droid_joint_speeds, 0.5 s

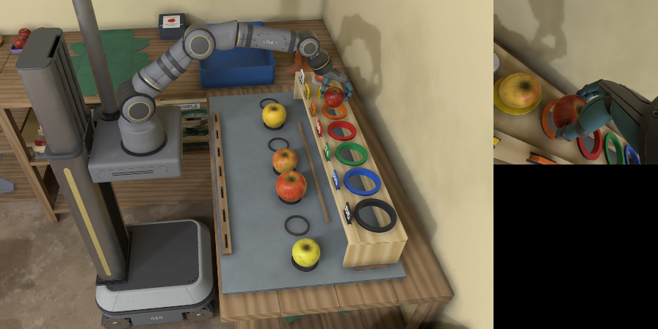R joints -15 45 -21 57 9 44 11, 681 33 183, -1 1 -100, 98 -18 -1, 59, tips 13 2 105, 18 74 105, 3 74 105. Torso joints 513. Base. Camera 279 -1105 1028, 7 71 -70, 99 -10 0

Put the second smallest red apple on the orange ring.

[0.01, 0.04, 0.01, 0.03, 0.01, -0.07, -0.01, 0.45, 0.000, 0.000, 0.000, 0.000, 0.000, 0.000, 0.000, 0.000, 0.000, 0.000, 0.000, 0.000, 0.000]
